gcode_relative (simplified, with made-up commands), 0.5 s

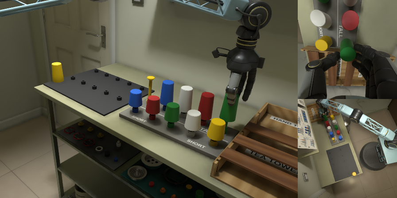R 786 -613 179, 5 1 -100, 98 18 5, 41, tips 0 -32 176, 30 27 177, 0 32 178, -30 27 177. Camera -3 -940 540, 65 61 -44, 70 -71 6

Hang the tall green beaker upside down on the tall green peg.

G91 G1 X-0.1 Y-0.3 Z-22.8 A0.0 B0.0 C0.0 S42.4
M100 (thumb) 0.0 -7.2 1.8
M100 (index) 0.0 2.1 0.8
M100 (middle) 0.0 10.1 2.1
M100 (ring) 0.0 1.0 -0.1
